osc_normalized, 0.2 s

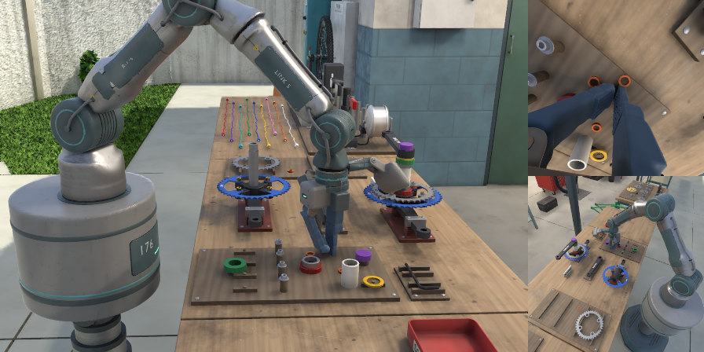R 617 -80 13, 0 0 -100, 77 64 0, 5. Base. Camera 756 -1114 513, -25 92 -32, 97 26 0

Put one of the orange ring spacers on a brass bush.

[-0.005, 0.008, -0.001, 0.000, 0.000, 0.000, 0.84, 0.000, 0.000, 0.000]
